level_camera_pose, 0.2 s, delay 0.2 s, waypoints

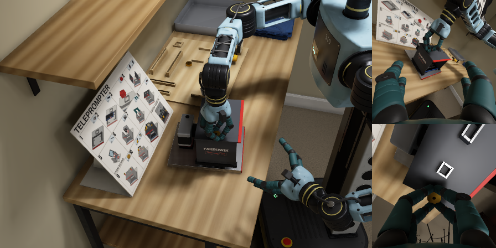R 47 859 842, 0 100 0, 92 0 40, 0, tips 19 -6 131, 19 6 131, -19 8 130, -19 -6 130. L 184 811 672, -51 20 84, 66 -53 53, 112, tips 19 66 131, 19 -66 131, -19 -66 131, -19 66 131. Base. Camera 1024, -4 69 72, 100 5 0
R512715461500600500592500540000t500500500i500500500m500500500r500500500 L546703418449520584566447553112t500500500i500500500m500500500r500500500 B500500500

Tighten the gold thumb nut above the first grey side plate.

R512715461500600500586500449000t500504498i500495498m500495498r500504498 Lt500499500r500499500 B500500501
